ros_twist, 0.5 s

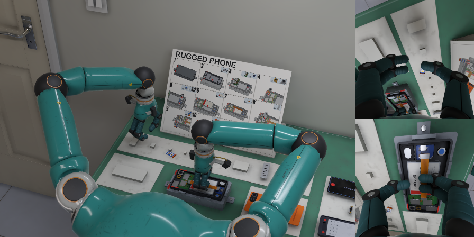R 425 -15 39, 12 0 -99, -99 0 -12, 15, tips 0 -17 129, 12 15 129, -12 15 129. L 535 228 77, 0 1 -100, 94 -34 -1, 23, tips 0 20 130, 12 -19 131, -12 -20 131. Base. Camera -754 -376 1331, 72 27 -64, 34 -94 -2

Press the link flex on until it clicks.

right_twist: {linear: {x: 0.000, y: 0.001, z: -0.011}, angular: {x: 0.00, y: 0.00, z: 0.00}}
right_gripper: {position: 0.019}
right_thumb: {thumb_x: 0.000, thumb_y: 0.000, thumb_z: 0.000}
right_index: {index_x: 0.000, index_y: 0.003, index_z: 0.003}
right_middle: {middle_x: 0.000, middle_y: 0.003, middle_z: 0.004}
left_twist: {linear: {x: 0.000, y: 0.000, z: 0.000}, angular: {x: 0.00, y: 0.00, z: 0.00}}
left_gripper: {position: 0.023}
left_thumb: {thumb_x: 0.000, thumb_y: 0.000, thumb_z: 0.000}
left_index: {index_x: 0.000, index_y: 0.000, index_z: 0.000}
left_middle: {middle_x: 0.000, middle_y: 0.000, middle_z: 0.000}
cmd_vel: {linear: {x: 0.000, y: 0.000}, angular: {z: 0.000}}
